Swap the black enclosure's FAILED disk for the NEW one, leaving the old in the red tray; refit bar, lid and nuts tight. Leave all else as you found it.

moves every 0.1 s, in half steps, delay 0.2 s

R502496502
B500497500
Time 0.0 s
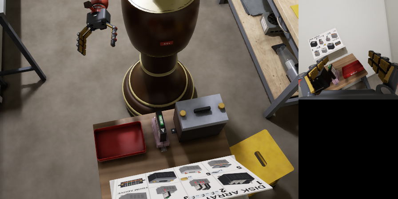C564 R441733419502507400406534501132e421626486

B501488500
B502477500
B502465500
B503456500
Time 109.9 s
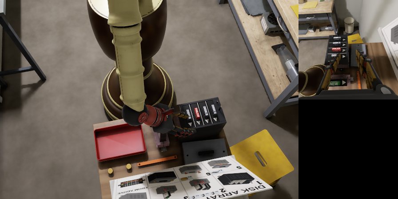C564 R534749349567573513520500402056e479617406

R531518564502500496500
R518516542
R506510521
hold
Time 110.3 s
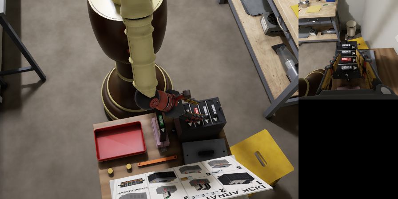C564 R542753362569571514520500402056e483617409

R498496504
hold
hold
hold
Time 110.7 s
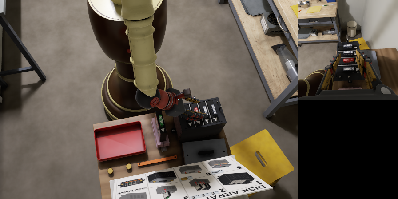C564 R542754363569571514520500402056e484617410

R496516500500500498497
R496534500
R496544502
R498536500
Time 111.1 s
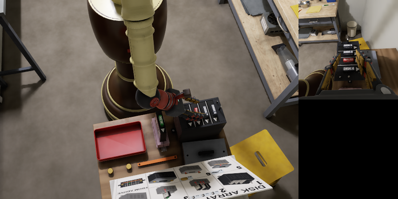C564 R542757363569570515520501402056e484620408

R498522504
hold
hold
R496496502498500500467
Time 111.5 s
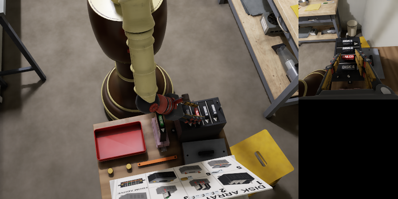C564 R542763362570570515520501402053e484624405

hold
hold
hold
hold
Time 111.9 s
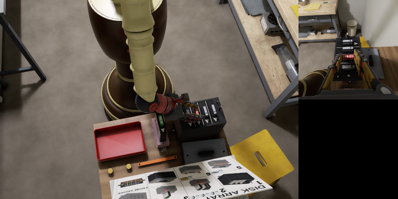C564 R542763363570570514520500402044e484624406

hold
hold
hold
hold
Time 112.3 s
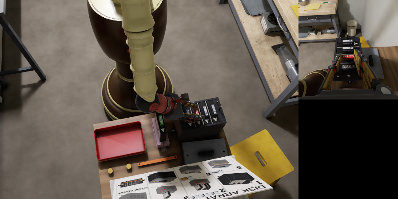C564 R542763363570570514520500402043e484624406

hold
R498472502
R498446502
R500418500500500500500
R498408502
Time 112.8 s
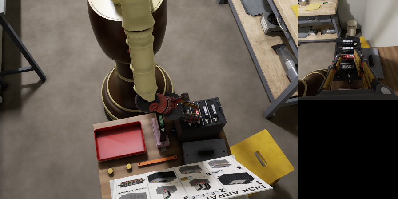C564 R542759362569571514520500402043e484620407

R496402502
R496404502
R498406500
R498408500
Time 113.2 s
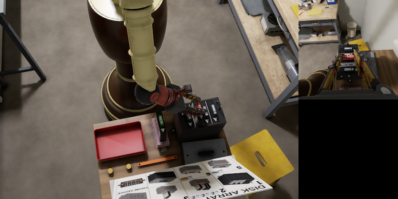C564 R542742363569571514520500402043e482608415

R498408500
R496404502
R486396500
R470390497
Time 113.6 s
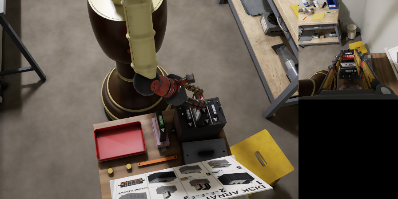C564 R542727362569571514520500402043e481600421

R438404493
R409428488
R385464486
R375492483
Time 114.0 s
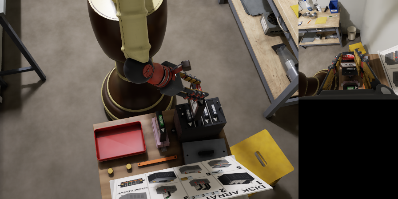C564 R532707362569571514520500402043e475589431

R375518483
R380530479
R386544480
R390556476
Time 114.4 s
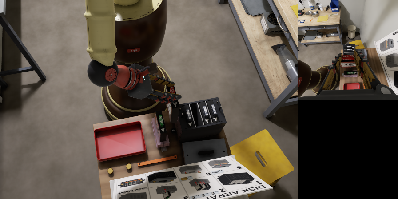C564 R510708358569571514520500402043e467590429

R400570475
R410582472
R430596474
R450606479
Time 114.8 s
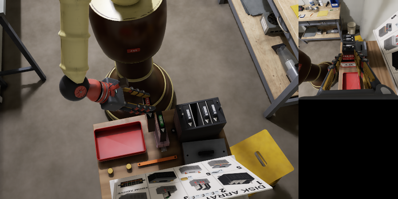C564 R488722352569571514520500402043e455601417

R471608487500502500500
R485598494
R494574501
R498550504
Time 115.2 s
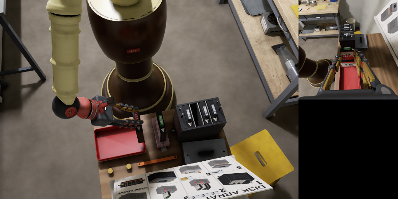C564 R480744348570570514520500402043e449616406

R500522504
hold
hold
hold
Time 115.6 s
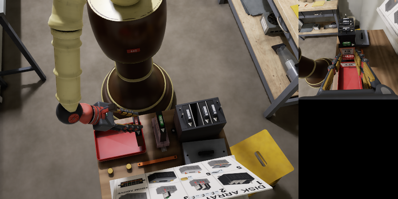C564 R480751348569571514519500402043e448621404

hold
hold
R502494502
R504494502
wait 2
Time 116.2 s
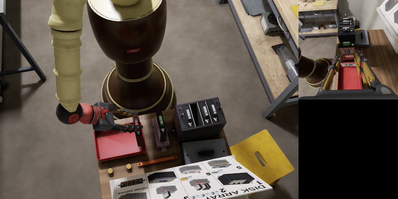C564 R480751348569571514519500402043e448621404

hold
R500512500
R500532498
R502548498
R502548500
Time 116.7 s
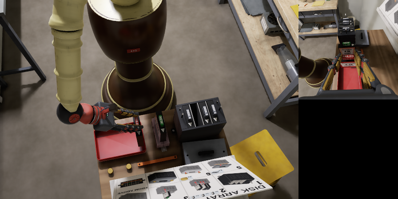C564 R480753348569571514520500402043e448623402

R500542502
R500534504
R500516504
R500502502
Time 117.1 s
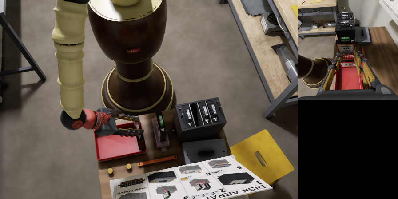C564 R480763347569571514520500402043e447629399

hold
hold
R482498498500500502505
R462496494
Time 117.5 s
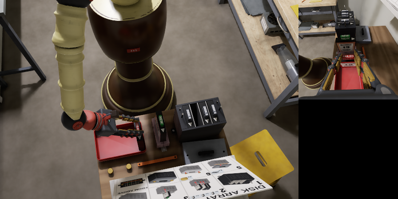C564 R480765347570570514520500402043e447632398

R443500490
R437504489
R433510489
R433516489
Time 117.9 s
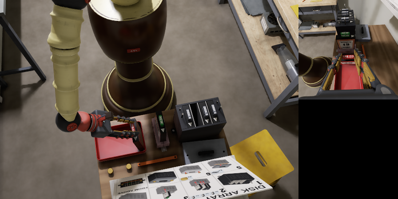C564 R474765346570570514520500402044e443633398

R433526489
R435538491500502500500
R441550492
R449560492
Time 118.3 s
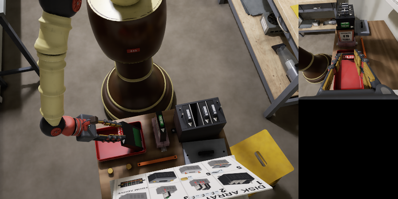C564 R458770343570570514520500402044e433642396

R460564494
R466566496
R476564499
R482558500
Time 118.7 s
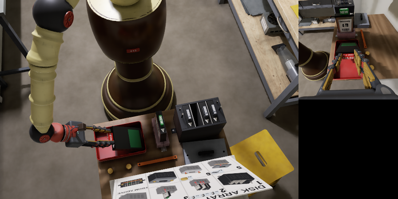C564 R448780341570570514520500402044e428652394

R490552501
R496546502
R500538502
R502528502
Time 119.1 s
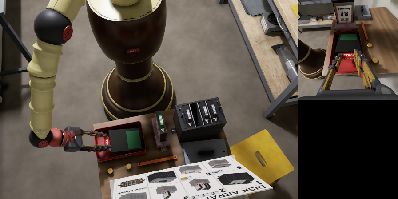C564 R444793340570570514519500402044e424664393

R502514502
R504504502
Re506514503
hold
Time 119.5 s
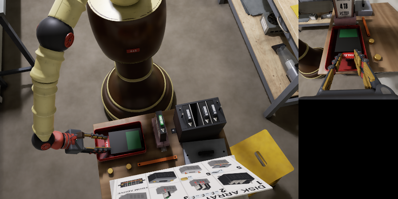C564 R443800340570570514519500402044e424671392

hold
hold
R502496502500500500514
hold
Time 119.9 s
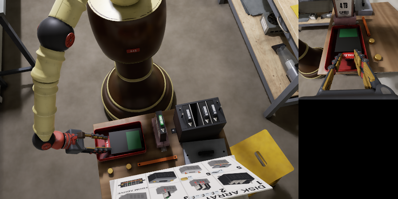C564 R443800340570570514519500402043e424671392

hold
hold
hold
hold
hold
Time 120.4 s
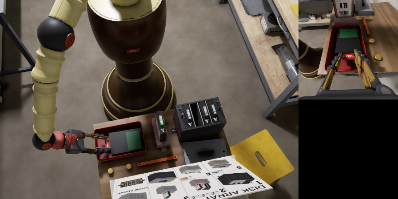C564 R443800340570570514519500402048e424671392

hold
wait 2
R502472502
R502450502
R502434500
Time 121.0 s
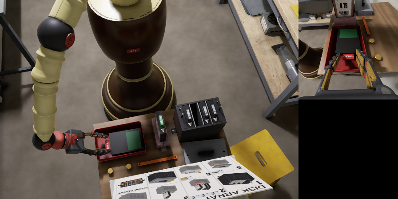C564 R443800340570570514519500402058e424671392

R509440507
R531442509
R557446512
R583440517
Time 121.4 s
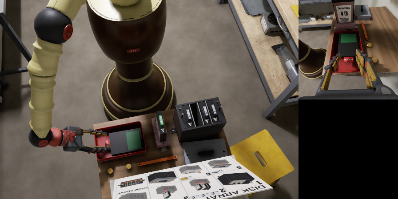C564 R444788340570571513519500402058e426658394

R596434522
R602428523
R602428523500498500500
R602430523
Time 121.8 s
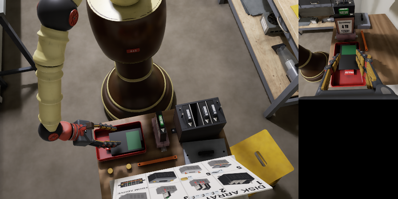C564 R461777344569571513519500402058e437643396

R604430523
R606436527
R608440528
R601452531
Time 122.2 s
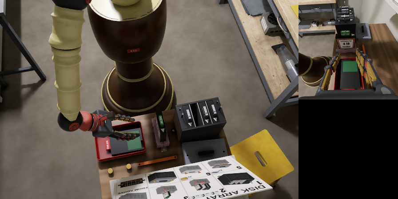C564 R481764348569571513520499402058e450628400

R591464530
R570478526
R546490519
R521496510
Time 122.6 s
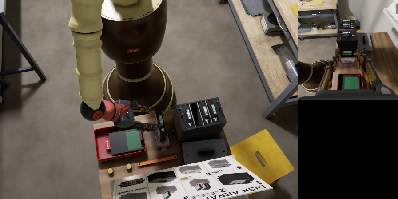C564 R501755354569571514520499402058e460619404

R506498505
Re502516498
hold
R500496502500498500500
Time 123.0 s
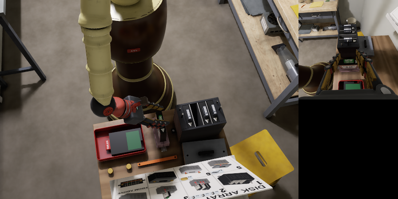C564 R505755355569571514520500402058e462619405

hold
hold
R494516499500500500496
R490534499
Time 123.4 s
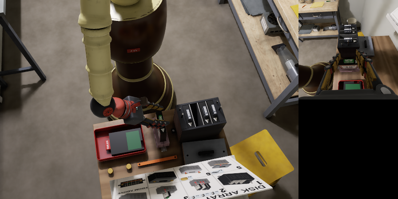C564 R506755355569571515521500402058e462620405

R492546501
R498538502
R500522502
hold
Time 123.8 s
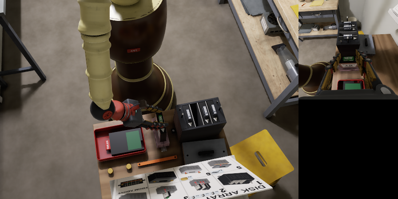C564 R504761355569570515521500402053e461624402

hold
R500496504500502500467
hold
R500498502500500500500
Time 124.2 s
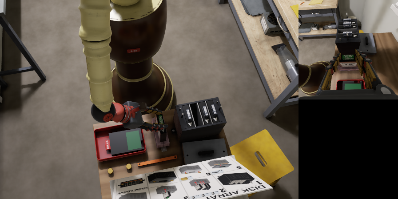C564 R504764355569571515521500402054e461627401

hold
hold
R500496502
hold
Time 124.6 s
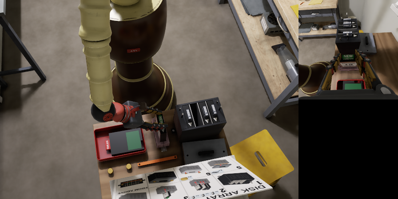C564 R504764355569571515521500402049e461627401

hold
hold
hold
hold
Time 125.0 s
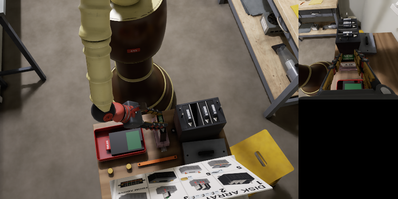C564 R504764355569571515521500402043e461627401

hold
hold
hold
R498494502
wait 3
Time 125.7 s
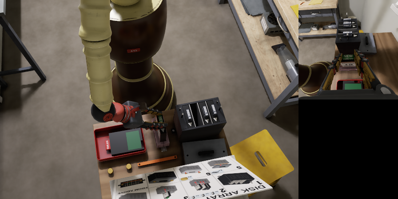C564 R504764355569571515521500402043e461627401

R500474502
R500450502
R498430500
R498422502
R502414502
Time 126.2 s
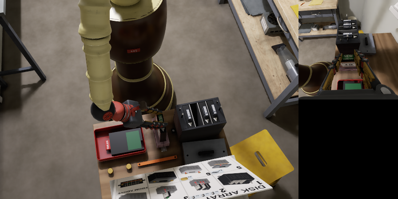C564 R504759355569571514520500402043e461621404

R508402501
R520392504
R531384507
R545382511
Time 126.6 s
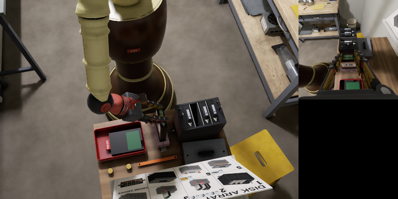C564 R505745355569571514520500402043e462612409

R557384512
R567394513
R579406513
R593440516
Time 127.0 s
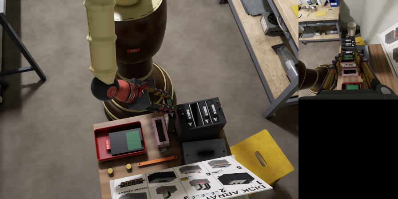C564 R515720357569571514520500402043e469595423

R600472521
R590504524
R571520518
R539534512
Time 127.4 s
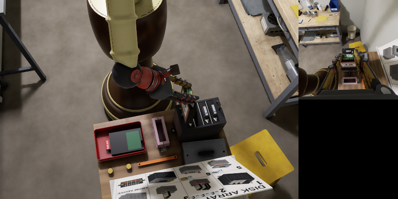C564 R534711361569571515521500402043e477592428

R513540505
R498538502
R496532502
R498516504
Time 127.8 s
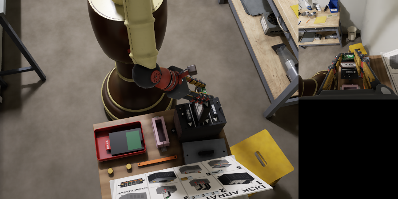C564 R542718362569571514521500402043e480596425

R498502504
hold
R496494502
hold
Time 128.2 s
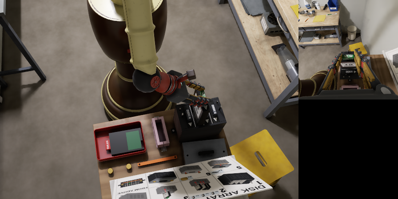C564 R542723362569571515521500402043e481597424

hold
hold
R494494501
hold
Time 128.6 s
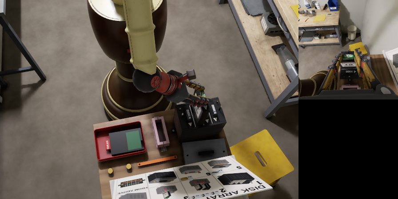C564 R542723362569571515521500402043e481597423

hold
hold
R498494502
R498496502
R498500502
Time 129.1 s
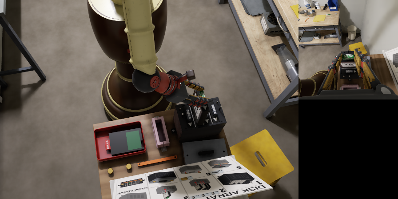C564 R542723362569571515521500402043e481597423

R498504504
R498504504
R496504502
R496506502
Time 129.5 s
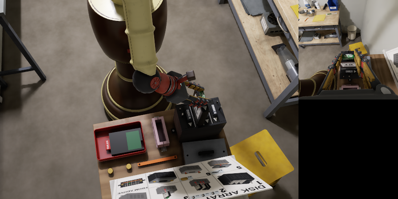C564 R542724362569571515520500402043e481598423

R496506502
R498506504
hold
hold
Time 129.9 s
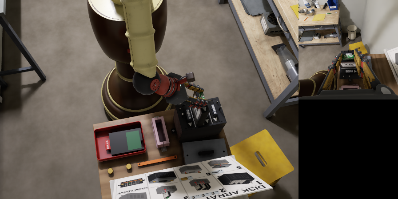C564 R542726362569571515521500402043e481599422

R496492502
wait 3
R498514502
R498536502
R498556502
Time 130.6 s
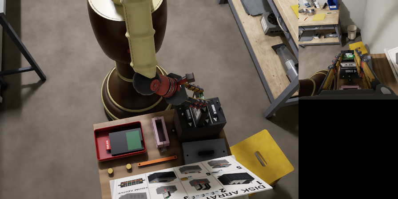C564 R542727362569571515521500402043e481600421

R496560500
R496564502
R496562504
R496560504
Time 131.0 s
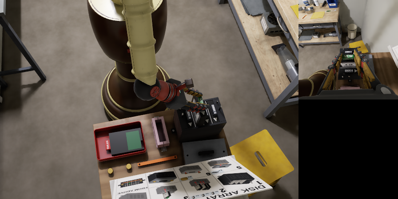C564 R542738362569571515521500402043e482606416

R496560504
R496554502
R496546502
R496532502
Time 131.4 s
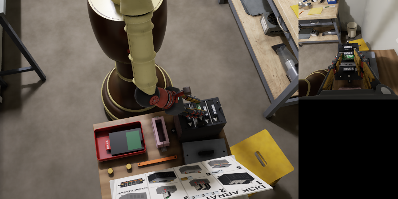C564 R542753362569571515521500402043e483617408

R496524502
R498520502
R498518502
R498508502500502500500
